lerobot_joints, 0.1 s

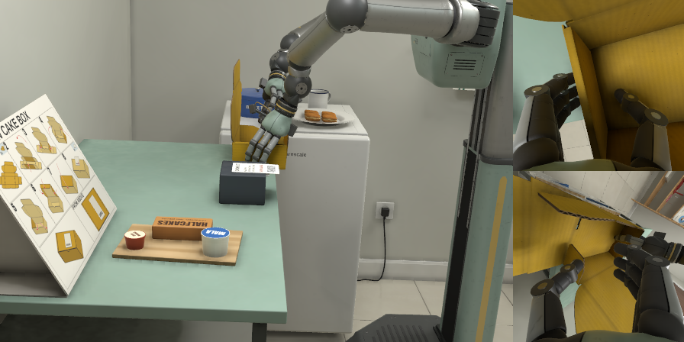R joints 85 58 -109 102 -24 21 25, 549 -128 92, 16 77 -62, -48 61 63, 46, tips 0 -33 145, 23 31 147, 0 31 147, -23 31 147. L joints 97 22 -122 102 -55 -23 -126, 580 107 26, 41 0 -91, -35 -92 -16, 51, tips 0 34 144, 23 -34 147, 0 -34 146, -23 -35 147. Torso joints 801. Base. Camera 638 1938 559, -3 -95 -30, -100 1 4
{"right_j1.pos": 85.1, "right_j2.pos": 57.9, "right_j3.pos": -109.2, "right_j4.pos": 102.4, "right_j5.pos": -24.3, "right_j6.pos": 21.3, "right_j7.pos": 24.6, "right_grip.pos": 37, "right_thumb_x.pos": 0.0, "right_thumb_y.pos": -33.0, "right_thumb_z.pos": 145.0, "right_index_x.pos": 23.0, "right_index_y.pos": 31.2, "right_index_z.pos": 147.0, "right_middle_x.pos": 0.0, "right_middle_y.pos": 31.2, "right_middle_z.pos": 146.7, "right_ring_x.pos": -23.0, "right_ring_y.pos": 31.1, "right_ring_z.pos": 147.1, "left_j1.pos": 97.2, "left_j2.pos": 22.4, "left_j3.pos": -122.0, "left_j4.pos": 102.2, "left_j5.pos": -55.1, "left_j6.pos": -22.8, "left_j7.pos": -125.6, "left_grip.pos": 40, "left_thumb_x.pos": 0.0, "left_thumb_y.pos": 33.8, "left_thumb_z.pos": 144.3, "left_index_x.pos": 23.0, "left_index_y.pos": -34.2, "left_index_z.pos": 146.8, "left_middle_x.pos": 0.0, "left_middle_y.pos": -34.4, "left_middle_z.pos": 146.5, "left_ring_x.pos": -23.0, "left_ring_y.pos": -34.7, "left_ring_z.pos": 147.0, "t1.pos": 801.1, "forward.pos": 0.0, "left.pos": 0.0, "turn_left.pos": 0.0}

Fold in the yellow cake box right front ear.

{"right_j1.pos": 85.0, "right_j2.pos": 60.5, "right_j3.pos": -107.2, "right_j4.pos": 100.4, "right_j5.pos": -28.9, "right_j6.pos": 28.6, "right_j7.pos": 35.3, "right_grip.pos": 42, "right_thumb_x.pos": 0.0, "right_thumb_y.pos": -37.4, "right_thumb_z.pos": 145.0, "right_index_x.pos": 23.0, "right_index_y.pos": 35.6, "right_index_z.pos": 147.0, "right_middle_x.pos": 0.0, "right_middle_y.pos": 35.5, "right_middle_z.pos": 146.7, "right_ring_x.pos": -23.0, "right_ring_y.pos": 35.5, "right_ring_z.pos": 147.1, "left_j1.pos": 95.7, "left_j2.pos": 20.4, "left_j3.pos": -123.0, "left_j4.pos": 100.1, "left_j5.pos": -55.5, "left_j6.pos": -24.0, "left_j7.pos": -125.0, "left_grip.pos": 53, "left_thumb_x.pos": 0.0, "left_thumb_y.pos": 50.3, "left_thumb_z.pos": 146.8, "left_index_x.pos": 23.0, "left_index_y.pos": -35.0, "left_index_z.pos": 146.5, "left_middle_x.pos": 0.0, "left_middle_y.pos": -34.5, "left_middle_z.pos": 146.4, "left_ring_x.pos": -23.0, "left_ring_y.pos": -34.8, "left_ring_z.pos": 146.9, "t1.pos": 799.7, "forward.pos": 0.0, "left.pos": -0.1, "turn_left.pos": 0.0}
